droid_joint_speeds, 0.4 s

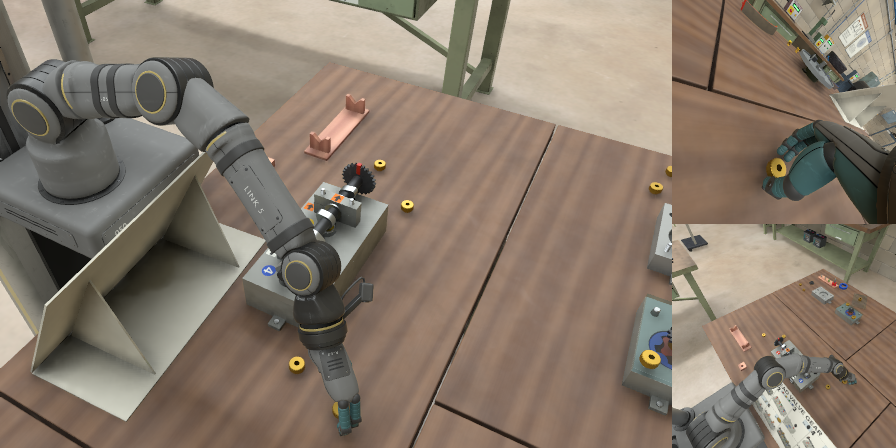R joints -8 65 -28 64 -2 27 49, 658 -136 867, 0 0 -100, 70 -71 0, 33, tips 13 17 104, 18 62 105, 3 63 105. Torso joints 593. Base. Camera 836 -501 1635, -33 63 -70, 88 47 0

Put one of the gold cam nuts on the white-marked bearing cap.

[0.00, 0.00, 0.00, 0.00, 0.00, 0.00, 0.00, 0.69, 0.000, 0.013, 0.000, 0.000, -0.011, 0.001, 0.000, -0.012, 0.001, 0.000, 0.000, 0.000, 0.000]
